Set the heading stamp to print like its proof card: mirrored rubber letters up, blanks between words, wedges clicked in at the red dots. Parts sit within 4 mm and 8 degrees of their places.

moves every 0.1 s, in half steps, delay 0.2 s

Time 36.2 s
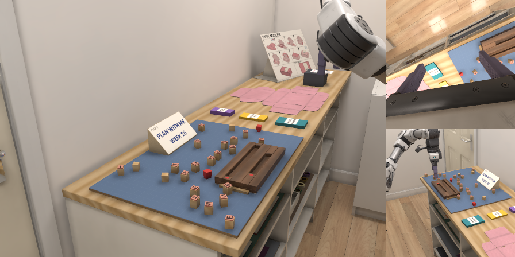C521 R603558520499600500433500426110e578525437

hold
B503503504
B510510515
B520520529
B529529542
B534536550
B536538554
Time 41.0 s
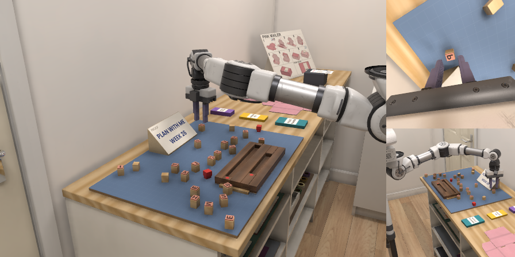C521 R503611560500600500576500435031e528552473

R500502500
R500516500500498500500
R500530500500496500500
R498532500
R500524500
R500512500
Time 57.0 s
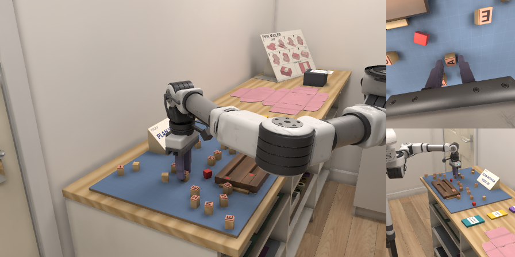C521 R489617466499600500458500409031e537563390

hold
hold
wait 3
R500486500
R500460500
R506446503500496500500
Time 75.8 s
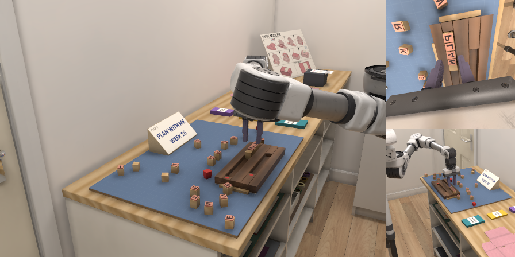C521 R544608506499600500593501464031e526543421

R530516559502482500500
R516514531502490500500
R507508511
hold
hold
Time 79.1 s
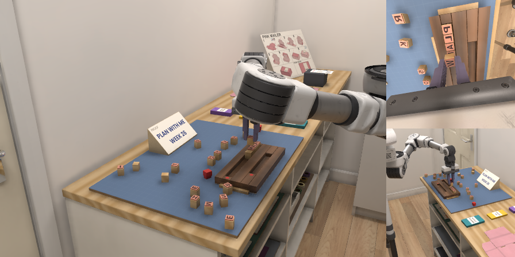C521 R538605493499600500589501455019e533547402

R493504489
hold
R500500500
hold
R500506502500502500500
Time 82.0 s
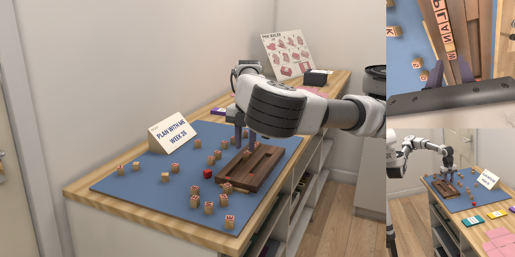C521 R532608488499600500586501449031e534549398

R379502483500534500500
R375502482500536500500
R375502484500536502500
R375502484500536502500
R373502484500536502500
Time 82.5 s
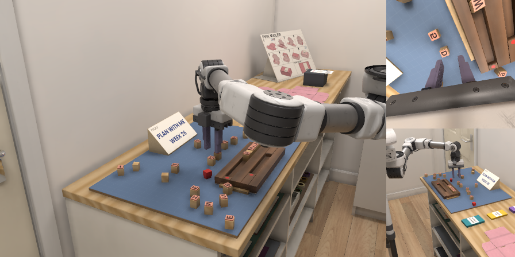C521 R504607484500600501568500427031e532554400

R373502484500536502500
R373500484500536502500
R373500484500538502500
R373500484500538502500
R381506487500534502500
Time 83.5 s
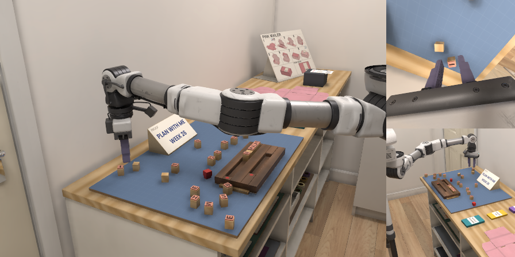C521 R445610476501600500516500401031e521559431

hold
R500500502
hold
R498508502
R498524502
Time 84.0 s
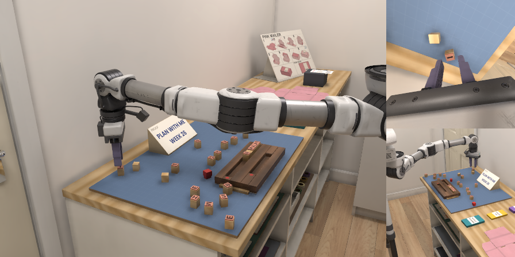C521 R442611475500600501513501401031e521560433

R500532502500498500500
R500528502
R500516500
R500508500
hold
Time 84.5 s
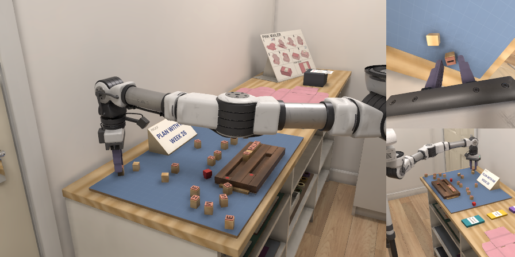C521 R442617476500600501514501401031e521563433

hold
hold
R500500500500500500469
hold
hold
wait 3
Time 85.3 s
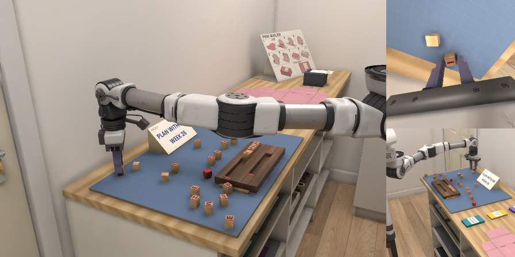C521 R442617476500600501514501401020e521563433

R500486500
R500462500
R508448501500498502500
R522450501500494500500
R548462503500486500500
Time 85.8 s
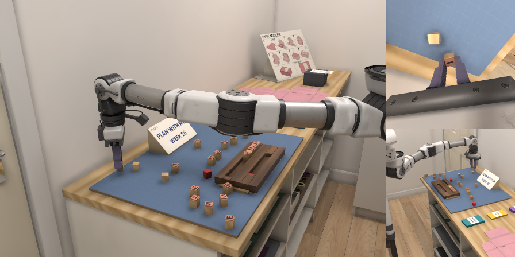C521 R442611476499600500514501401019e521560433

R578474507500476500500
R604484509500470498500
R618492509502466498500
R624498510502464498500
R626500510500464498500
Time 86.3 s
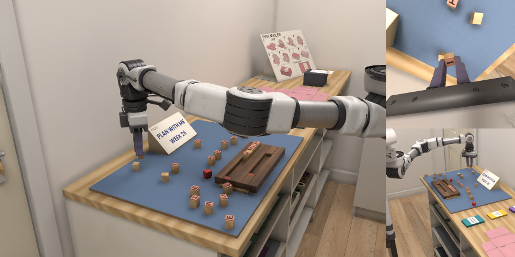C521 R463605478499600500534501406019e526555414

R624500510500464498500e524500445
R624500512500464498500e523498453
R624500512501464496500
R624498510501464496500
R624498510500464498500
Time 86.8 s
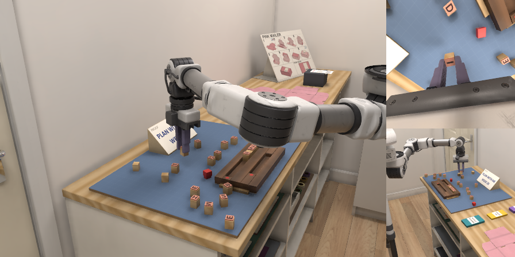C521 R495605481499600500562501422019e532553399

R624500512500462498500
R618502511500464498500
R604506509500468498500
R582510508502476498500
R556510506500484498500
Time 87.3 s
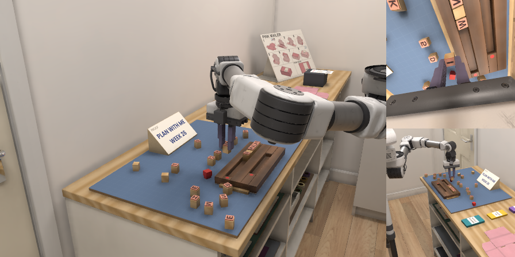C521 R525605483499600500583501445019e536549394

R530508502500492500500
R512504502500496500500
hold
hold
R500514500
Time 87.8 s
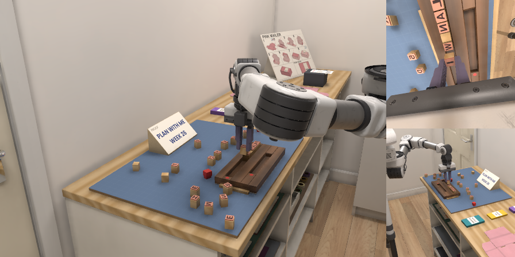C521 R533607484499600500588501452019e537548394

R500526500
R500528502
R500520502
R502516502
R502514502
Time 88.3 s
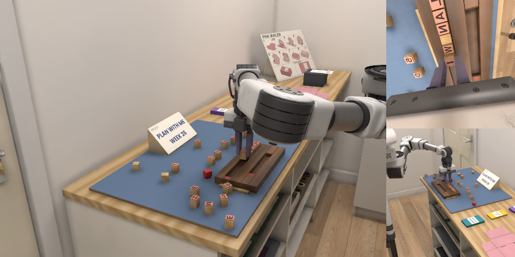C521 R533612484499600500588501452019e536550394

R500516502
R500512502
R498506502
hold
hold
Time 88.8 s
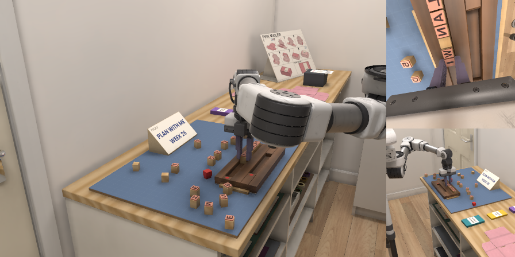C521 R533615484499600500588500452019e535552395

R498500500500500500512
hold
hold
hold
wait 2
R500496500
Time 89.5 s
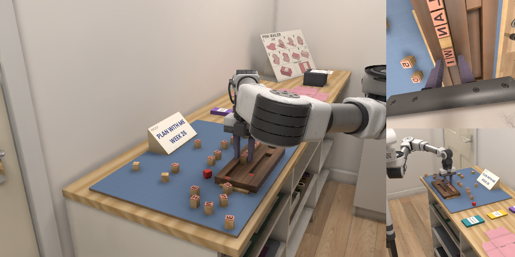C521 R533615484500600500588500452031e535552395

R500480500
R498464500
R486464498
R468476495500498500500
R436490493500494500500
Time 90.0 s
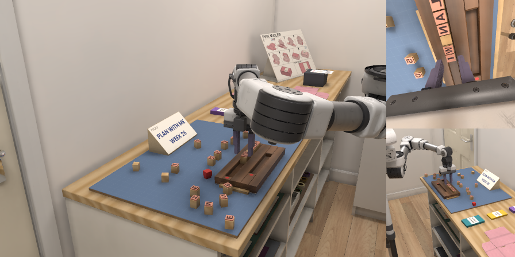C521 R532609484499600500587500452031e536549395

R411498489500492500500
R393500485500490500500
R385500484500490500500
R381502485500490502500
R383504485500490502500
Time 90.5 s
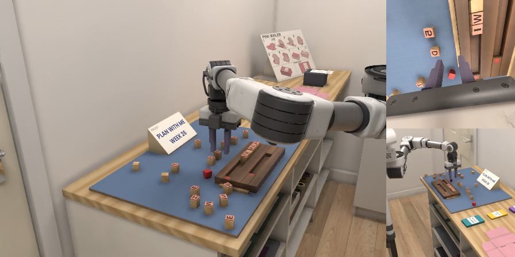C521 R509607481500600500591500458031e535550395

R393508485500490502500
R409514487500492502500
R435518491500494502500
R458516494
R482510497
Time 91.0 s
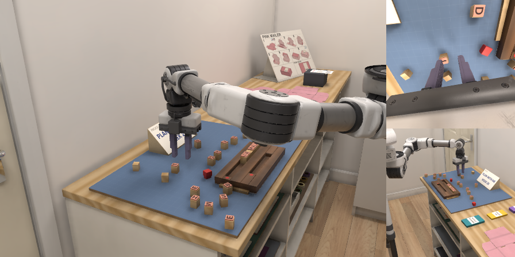C521 R484610477500600500594500465031e531553401

hold
hold
R500500500
R500502500
R500516500500498500500
R500530500
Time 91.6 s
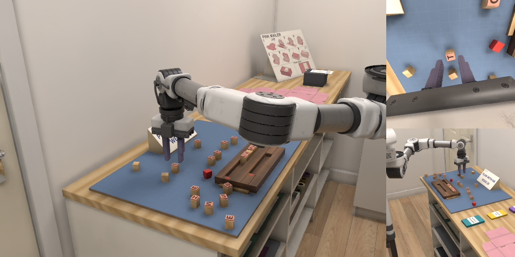C521 R482611477499600500594501465031e531554402

R500532502
R500524502
R500512500
hold
hold
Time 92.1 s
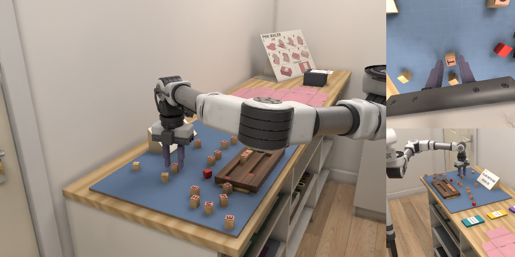C521 R482617477499600500594501466031e530557402

hold
R500500500500500500469
hold
hold
hold
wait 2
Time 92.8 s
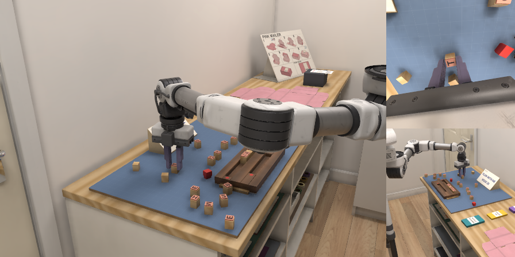C521 R482617477499600500594501466019e530557402

R500486500
R500462500
R506448501
R520450501
R544462502500504500500
R574472505500508500500
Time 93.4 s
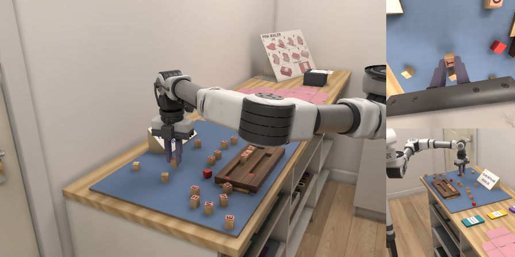C521 R483610477499600500594501466019e531553401

R596482506500510500500
R608492507500510498500
R612498506500510498500
R614500506500510498500
R608502505500510498500e513500482
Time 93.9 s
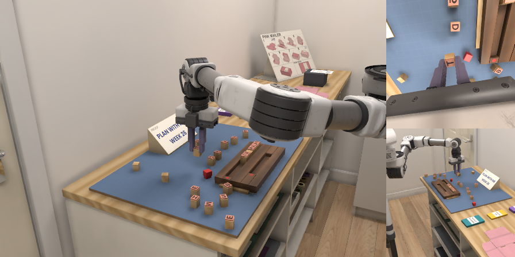C521 R504605479499600500591501460019e537548394

R598508506500510498500
R576512505500508498500
R552510503
R528508502500502498500
R512504502
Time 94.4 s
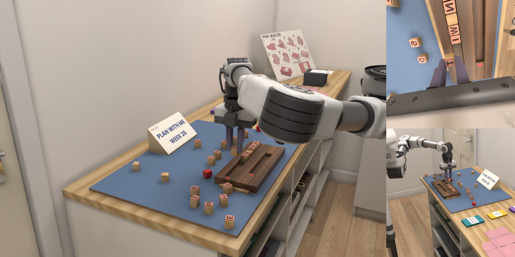C521 R529606480499600500588501452019e539548391

hold
hold
hold
R498514500
R498526500
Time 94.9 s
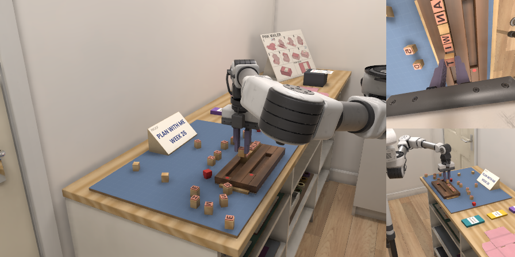C521 R531607480500600500588500452019e539548391

R500528500
R502520500500500502500
R502516502
R502514502
R500514502
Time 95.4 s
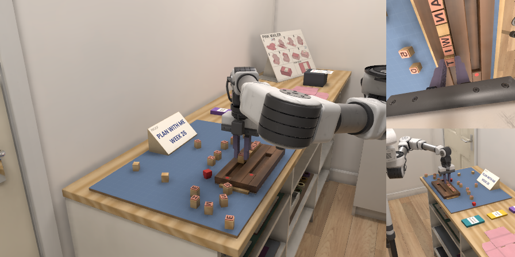C521 R531613480499600500588501452019e538551391

R500512502
hold
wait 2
R498500500500500500512
hold
hold
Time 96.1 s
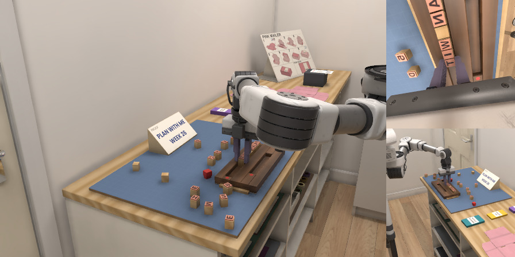C521 R531615481499600500588501452019e538552391

hold
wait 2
R502490500
R500470500
R495462495500506500500
R488470484500514500500
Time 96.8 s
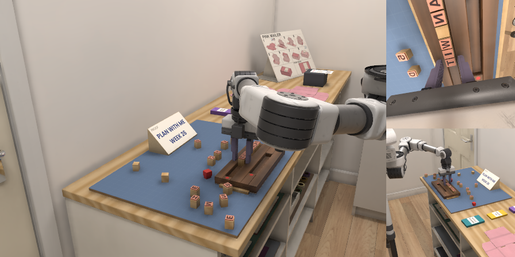C521 R531613481499600500588501452031e538550391

R475482466500532500500
R458492443500554500500
R444498427500570500500
R437502416500580500500
R434502414498584500500
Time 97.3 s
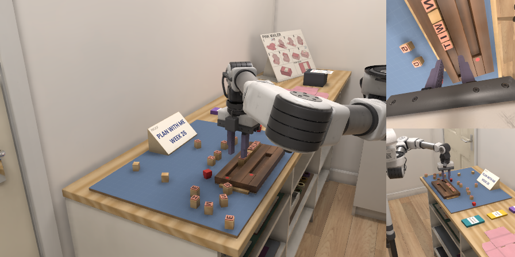C521 R524607472499600500570501429031e544553382

R434502414498584500500
R434500414498584500500
R435500414500584500500
R439504419500580502500
R444512427500572502500
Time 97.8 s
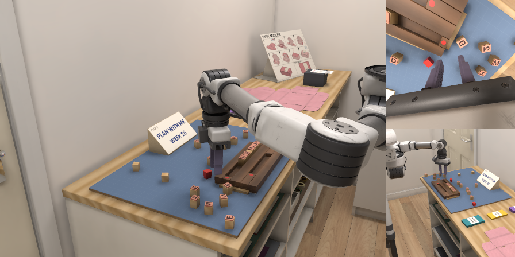C521 R508608449500600500504500400031e554561372

R456516443498558502500
R471516462498540500500
R485512478498522500500
R493508491
R498502500500502502500
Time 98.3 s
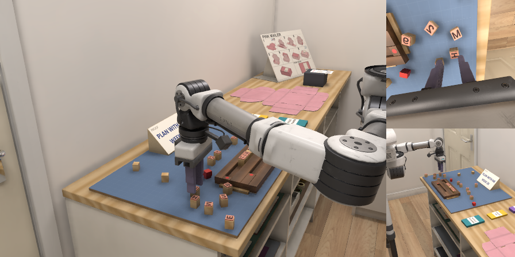C521 R496611434500600500454500411031e557564369

hold
hold
R502516500500498500500
R502532500
R502532500500498500500
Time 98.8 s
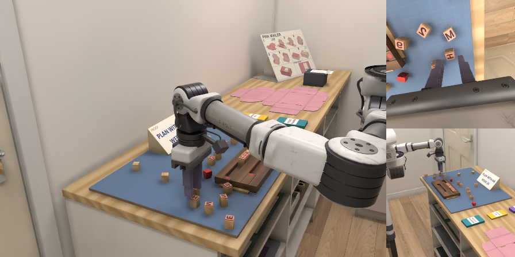C521 R496611433499600499452499412031e557565369

R500522500
R500512500
hold
hold
hold
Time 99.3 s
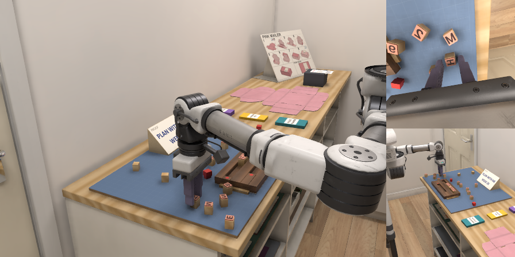C521 R496617433499600499453499412031e558568369

R500500500500500500469
hold
hold
hold
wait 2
R500486500
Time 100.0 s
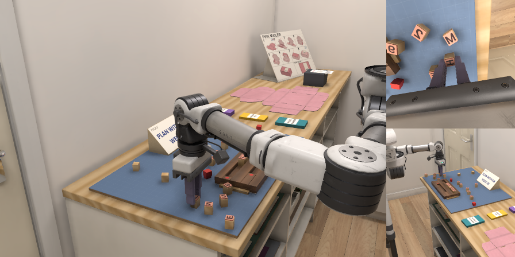C521 R496617433499600499453499412019e558568369

R500460500
R503446505500494500500
R510450514500484500500
R524462532500468498500
R539472550500448498500
R551482566500430500500e484484514
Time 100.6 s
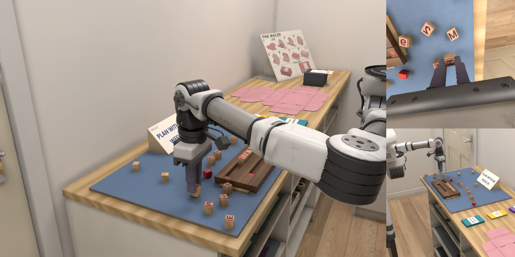C521 R498608435499600499461499408019e557561370

R558492575500422500500
R562500577500418500500
R562500577502416500500
R562500577502416500500
R559500579502416498500
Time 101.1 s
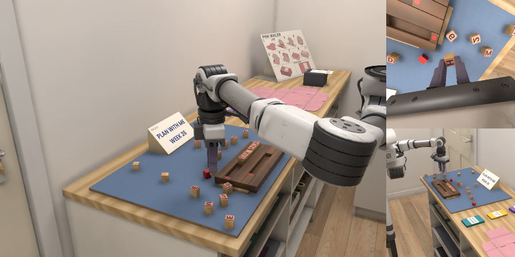C521 R512605453499600499524499403019e551556375

R556504575500420498500
R551508566500428500500
R541510550500444500500
R527510534502462500500
R516506518502478500500
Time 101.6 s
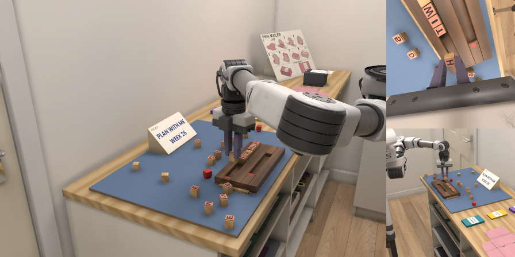C521 R526606472499600499580500440019e543548386

hold
R500500502
hold
hold
hold
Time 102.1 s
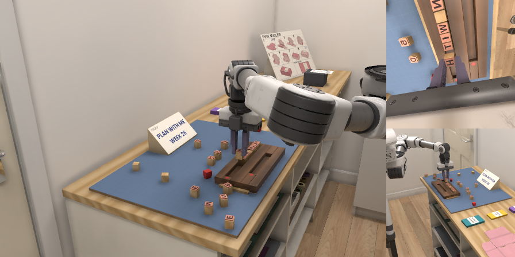C521 R529607476499600500588501452019e542547387

R500514500
R500526500
R502528502
R502522502
R502516502
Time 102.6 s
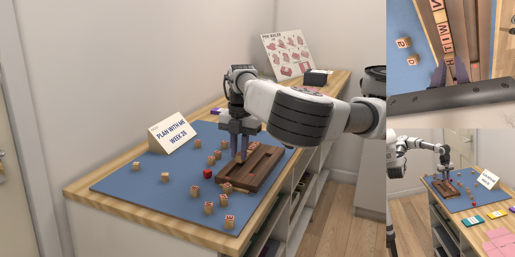C521 R529611476499600500588500452019e541549387

R502514502
R500514502
R500512502
R500506500500500500500
hold
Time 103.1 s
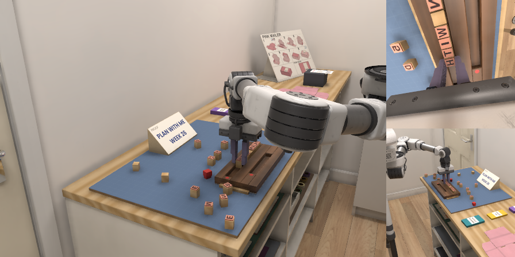C521 R529614476499600500588500452019e540551388

hold
R500500500500500500512
hold
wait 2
R500496500
R500480500
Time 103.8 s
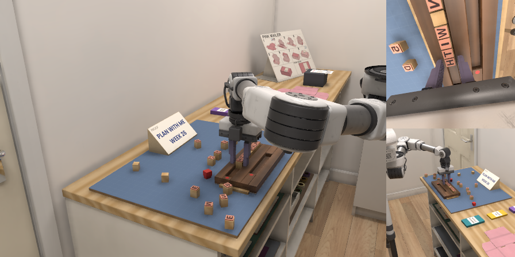C521 R529615476499600500588500452031e540551388

R496464499
R484464496500496500500
R467474493500492500500
R435488487500484500500
R408498479500476500500
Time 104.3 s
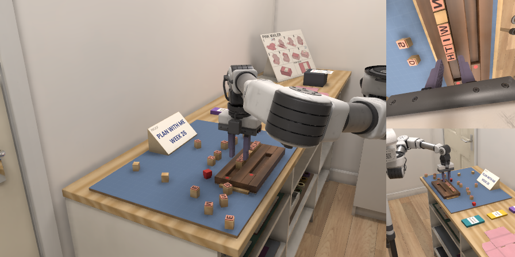C521 R527608476499600500588501453031e541548388

R389502474500470500500
R381502473500468500500
R377502472500468500500
R379502473500470502500
R389508474500472502500
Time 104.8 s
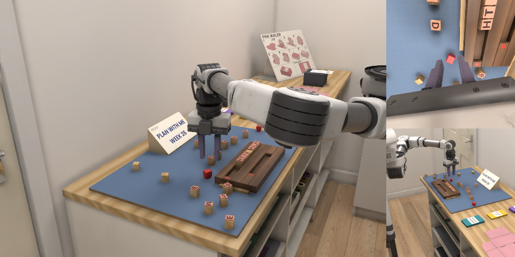C521 R501607470500600500597500475031e539549390

R404512478500476502500
R432518484500482502500
R459516492500488502500
R480510497
hold
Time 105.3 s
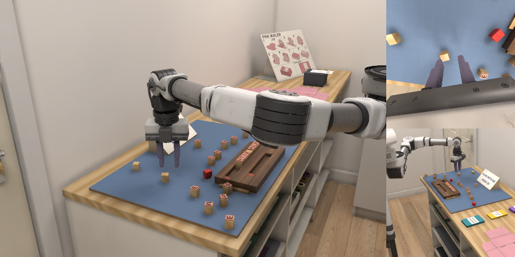C521 R477610464500600500600500496031e535552396

hold
hold
R500518500
R500532500
R500534500
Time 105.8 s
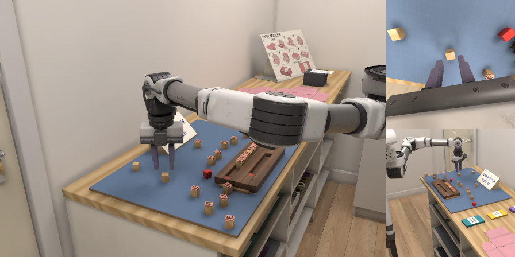C521 R476612464499600500600501498031e534553396

R500522500
R500512500
hold
hold
hold
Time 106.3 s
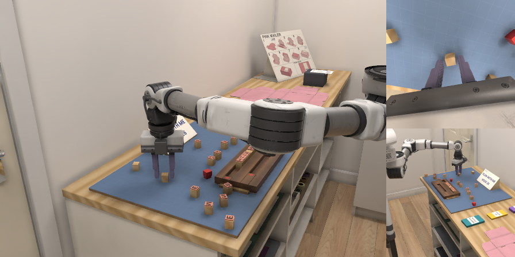C521 R476617464500600500600500498031e534556396

R500500500500500500469
hold
hold
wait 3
R500486500
R500462500
